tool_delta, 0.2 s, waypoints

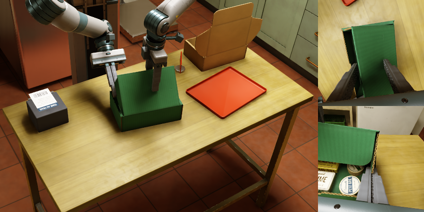R -101 1047 1259, 28 58 -77, -94 1 -33, 2. L 32 994 1274, -2 100 5, 35 6 -94, 62. Base. Camera 1148, 4 66 75, 100 -6 0

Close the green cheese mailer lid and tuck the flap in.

R499500500499500501514 L500500500501500500499 B500500500
